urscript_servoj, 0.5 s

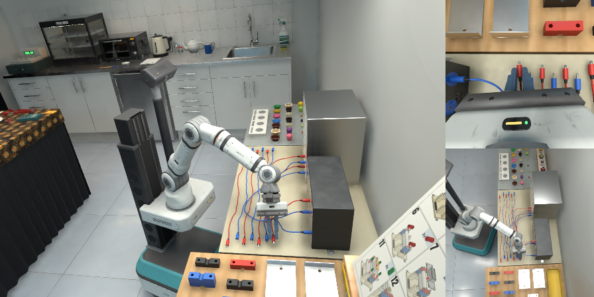R joints 13 29 83 -36 52 73, 680 -248 38, 22 -52 -82, -92 -39 0, 11. Torso joints 226. Base. Camera 998 -1059 909, -45 75 -49, 88 46 -11
servoj([0.2249, 0.5117, 1.4434, -0.6265, 0.9083, 1.2673])
rq_move(230)
set_torso([0.226])
set_base([0.000, 0.000, 0.0000])

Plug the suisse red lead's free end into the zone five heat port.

servoj([0.2682, 0.4300, 1.4788, -0.4554, 0.7558, 0.8222])
rq_move(255)
